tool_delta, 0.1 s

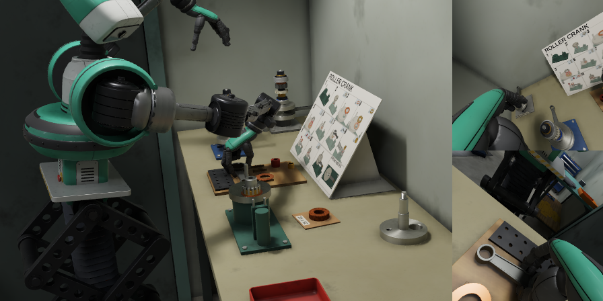R -12 635 1667, 0 100 0, -99 0 -17, 19, tips 15 29 124, 24 63 126, 7 64 125, -10 40 63, -21 40 56. L -73 276 1888, 1 100 -1, -92 0 -38, 96, tips 15 12 123, 21 -106 124, 4 -106 125, -13 -107 122, -28 -104 102. Base. Camera 660, -3 32 95, 100 8 0

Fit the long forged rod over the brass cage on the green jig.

R500500485500500500486t502521493i498488496m500490496r500500499l501501499 L500500500 B500500500
